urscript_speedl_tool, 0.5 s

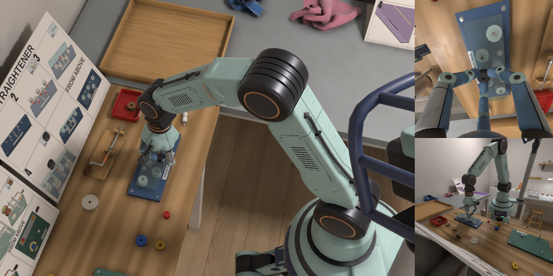R -73 1186 731, -1 100 1, -58 -1 82, 18, tips 0 -17 146, 15 7 146, -15 9 146. Base. Camera 1242, 4 83 56, 100 -4 0

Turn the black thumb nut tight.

speedl(in_tool([0.000, 0.001, 0.000, 0.00, 0.00, 2.08]), a=5)
rq_move(249)
set_thumb([0.000, 0.000, 0.000])
set_index([-0.001, 0.002, 0.001])
set_middle([0.000, 0.000, 0.000])
set_base([0.000, 0.000, 0.000])
